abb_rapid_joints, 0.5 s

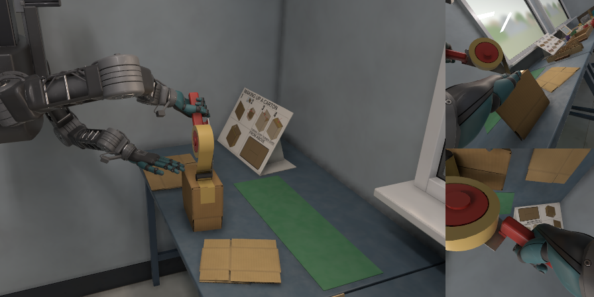R joints 111 33 -120 115 21 -63 -28, 636 -109 1186, 94 -32 12, 30 60 -74, 0, tips 33 74 99, 19 39 77, 5 37 68, -9 30 72. L joints 18 13 -63 110 -15 -55 42, 431 -131 933, 35 -24 -91, -76 50 -42, 29, tips 55 -103 75, 27 -143 97, 4 -153 102, -18 -145 98. Torso joints 427. Base. Camera 221 -1430 1652, 30 86 -41, 95 -32 1
T_ROB_R: MoveAbsJ [110.7,33.2,-120.2,115.1,20.8,-63.5,-28.3], vmax, fine, tool0;
T_ROB_R: g_MoveTo 0.0;
T_ROB_R: Set_thumb [33.0,74.3,99.1];
T_ROB_R: Set_index [19.2,39.2,76.9];
T_ROB_R: Set_middle [5.4,36.6,67.7];
T_ROB_R: Set_ring [-9.3,29.7,72.2];
T_ROB_L: MoveAbsJ [17.6,13.4,-62.8,110.4,-14.7,-54.6,41.7], vmax, fine, tool0;
T_ROB_L: g_MoveTo 29.3;
T_ROB_L: Set_thumb [55.3,-103.5,74.7];
T_ROB_L: Set_index [26.7,-142.7,97.3];
T_ROB_L: Set_middle [4.3,-152.8,102.5];
T_ROB_L: Set_ring [-17.6,-145.1,97.5];
Set_torso [427.1];
Set_base [0.0,0.0,0.0];

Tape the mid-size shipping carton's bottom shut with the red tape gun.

T_ROB_R: MoveAbsJ [106.7,17.1,-119.2,104.5,25.3,-69.5,-31.8], vmax, fine, tool0;
T_ROB_R: Set_thumb [25.5,91.4,80.0];
T_ROB_R: Set_index [18.3,37.3,69.3];
T_ROB_R: Set_middle [5.4,38.7,62.9];
T_ROB_R: Set_ring [-9.0,26.9,69.2];
T_ROB_L: MoveAbsJ [18.0,10.2,-63.8,108.3,-16.2,-55.5,42.1], vmax, fine, tool0;
T_ROB_L: g_MoveTo 29.7;
T_ROB_L: Set_thumb [54.8,-103.9,75.3];
T_ROB_L: Set_index [26.6,-142.9,97.1];
T_ROB_L: Set_middle [4.4,-152.8,102.5];
T_ROB_L: Set_ring [-17.5,-144.9,98.4];
Set_base [0.1,0.0,0.0];
